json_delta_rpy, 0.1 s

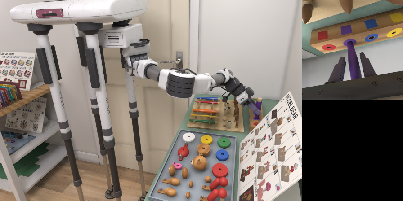R 801 88 92, 71 2 -70, -1 100 1, 36. Base. Camera 686 -1002 615, -33 85 -41, 94 33 -6

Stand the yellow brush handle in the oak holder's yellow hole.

{"arm": {"position": {"x": -7.7, "y": -0.5, "z": 6.2}, "rotation": {"roll": -0.4, "pitch": 0.6, "yaw": 0.0}}}
